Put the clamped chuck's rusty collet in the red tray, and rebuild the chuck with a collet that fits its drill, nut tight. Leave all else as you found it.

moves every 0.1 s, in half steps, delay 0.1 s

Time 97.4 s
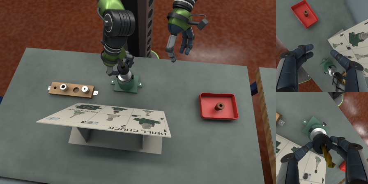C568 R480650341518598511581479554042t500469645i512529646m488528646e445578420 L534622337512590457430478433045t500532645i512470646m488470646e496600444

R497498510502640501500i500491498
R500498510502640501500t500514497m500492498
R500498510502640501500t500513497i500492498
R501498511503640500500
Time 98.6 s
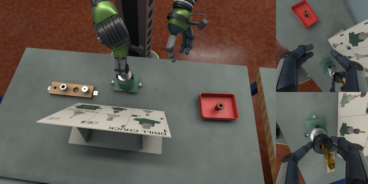C568 R480651341495598479478479405043t500469645i512529646m488529646e445570412 L534622337512590457430477433045t500532645i512470646m488470646e496600444

R504498501498638499500t500513497i500489498m500490498
R504498501498638499500
R503498500498640499500
R501498498500640497500
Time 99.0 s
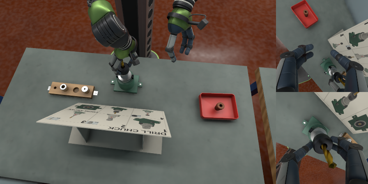C568 R481651341481598489417478449043t500470645i512530647m488530646e443575416 L534622337512590457430477433045t500532645i512470646m488470646e496600444

R500498500500638497500
R498498499498638499500
R498498499500638500500
R497498500500638500500
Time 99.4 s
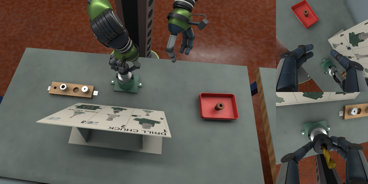C568 R481651341479598506405479524042t500470645i512529647m488529647e441579420 L534622337512590457430477433045t500532645i512470646m488470646e496600444

R497498500497632500500t500512498i500490498m500491498
R499498502497594500500
R499498502497552500500i500491498
R499498504t500511498
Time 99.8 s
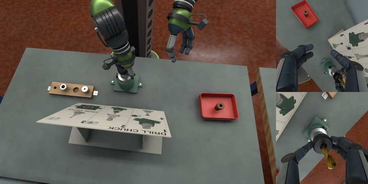C568 R481651340488598517441479578043t500469645i512529647m488529647e441582423 L534622337512590457430477433045t500532645i512470646m488470646e496600444

Rm500492498
Rt500510498i500492498
Rm500493498
R499498504500498500500t500505499i500496499m500496499
R499498504500494500500t500501500i500499500m500499500
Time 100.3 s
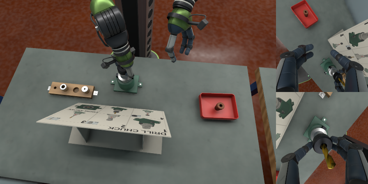C568 R481651340488598517445480581043t500469645i512529647m488529646e441582423 L534622337512590457430478433045t500532645i512470646m488470646e496600444

R499498504500486500500t500498500i500501500m500501500
R499498504502476501500t500497500i500503500m500503500
R501498506502448501500t500496500i500504500m500504500
R501498506502412501500
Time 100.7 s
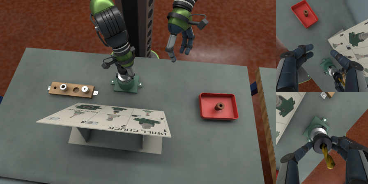C568 R481651341487598516439479577047t500467646i512531647m488530647e441582423 L534622337512590457430477433045t500532645i512470646m488470646e496600444

R501498506500382500500
R501498506498364499500m500502500
R502498507500358497500i500501500
R502498507500356497500
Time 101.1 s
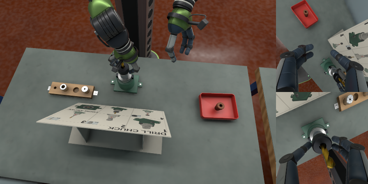C568 R480651341479598507407478531052t500464646i512534647m488533647e441580421 L534622337512590457430477433045t500532645i512470646m488470646e496600444

R501498506501354498500
R499498504501354498500
R498498506501356498500
R498496506501356498500
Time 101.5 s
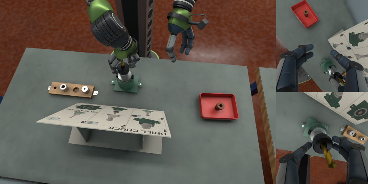C568 R481651341481598489415478452053t500464646i512534647m488534647e442576417 L534622337512590457430477433045t500532645i512470646m488470646e496600444

R497496508501356498500
R495498506502356501500
R496498505502356501500
R496498505502356501500
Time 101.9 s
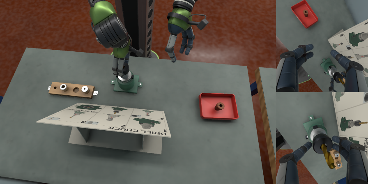C568 R480651341496598479477478405053t500464646i512534647m488534647e444571413 L534622337512590457430477433045t500532645i512470646m488470646e496600444

R498496503502354501500
R496498505502354501500
R495498503502356501500
R496498502502356501500
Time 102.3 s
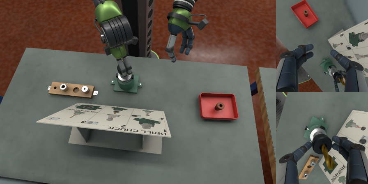C568 R480651341512598482555478419053t500464646i512534647m488534646e447569412 L534622337512590457430477433045t500532645i512470646m488470646e496600444

R496498502499356502500
R497498500499354502500
R499498502499354502500
R500498500499356502500
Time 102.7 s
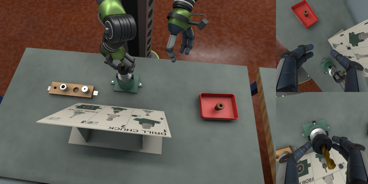C568 R480651341522598497597478486053t500464646i512534647m488534647e447572415 L534622337512590457430477433045t500532645i512470646m488470646e496600444

R500498500499356502500
R500498500499356502500
R500498500497356500500
R500498500497356500500
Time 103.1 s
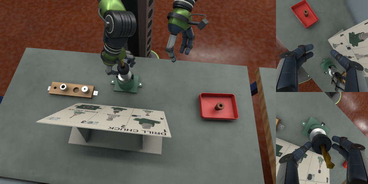C568 R480651341516598514575478562053t500464646i512534647m488534647e446577420 L534622337512590457430477433045t500532645i512470646m488470646e496600444

R502498501498356499500
R503498500498356499500
R503498500497380500500
R500498500496424499500t500501500
